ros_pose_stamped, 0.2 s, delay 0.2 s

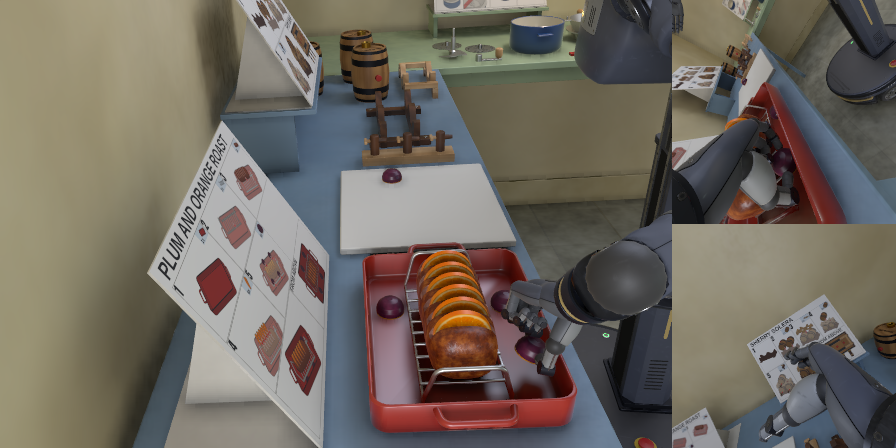R 480 -178 430, 42 84 -35, 90 -43 5, 96, tips 15 -12 123, 21 106 124, 4 106 125, -13 107 122, -28 104 102. L 283 615 35, 32 4 -95, -13 99 -1, 21, tips 17 -21 107, 17 -71 108, 6 -44 67, -10 -41 61, -21 -40 55. Base. Camera 412 1250 591, 15 -86 -50, -99 -14 -6
right_pose: {position: {x: 0.4804, y: -0.1781, z: 0.4296}, orientation: {x: -0.687, y: -0.450, z: -0.493, w: 0.286}}
right_gripper: {position: 0.0960}
right_thumb: {thumb_x: 0.0149, thumb_y: -0.0120, thumb_z: 0.1231}
right_index: {index_x: 0.0211, index_y: 0.1056, index_z: 0.1242}
right_middle: {middle_x: 0.0039, middle_y: 0.1063, middle_z: 0.1253}
right_ring: {ring_x: -0.0125, ring_y: 0.1067, ring_z: 0.1216}
right_little: {little_x: -0.0281, little_y: 0.1044, little_z: 0.1022}
left_pose: {position: {x: 0.2835, y: 0.6146, z: 0.0347}, orientation: {x: -0.066, y: 0.984, z: 0.007, w: 0.163}}
left_gripper: {position: 0.0214}
left_thumb: {thumb_x: 0.0166, thumb_y: -0.0209, thumb_z: 0.1067}
left_index: {index_x: 0.0171, index_y: -0.0710, index_z: 0.1081}
left_middle: {middle_x: 0.0061, middle_y: -0.0437, middle_z: 0.0672}
left_ring: {ring_x: -0.0095, ring_y: -0.0406, ring_z: 0.0606}
left_little: {little_x: -0.0212, little_y: -0.0400, little_z: 0.0547}
base: {forward: 0.0000, left: 0.0000, turn_left: 0.000}

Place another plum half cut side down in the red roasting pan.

right_pose: {position: {x: 0.4802, y: -0.1790, z: 0.4295}, orientation: {x: -0.687, y: -0.450, z: -0.493, w: 0.286}}
left_pose: {position: {x: 0.2835, y: 0.6147, z: 0.0075}, orientation: {x: -0.070, y: 0.984, z: 0.010, w: 0.163}}
left_gripper: {position: 0.0176}
left_thumb: {thumb_x: 0.0164, thumb_y: -0.0229, thumb_z: 0.1058}
left_index: {index_x: 0.0176, index_y: -0.0672, index_z: 0.1070}
left_middle: {middle_x: 0.0061, middle_y: -0.0437, middle_z: 0.0671}
left_ring: {ring_x: -0.0097, ring_y: -0.0399, ring_z: 0.0608}
left_little: {little_x: -0.0209, little_y: -0.0400, little_z: 0.0547}
base: {forward: 0.0001, left: 0.0000, turn_left: 0.000}
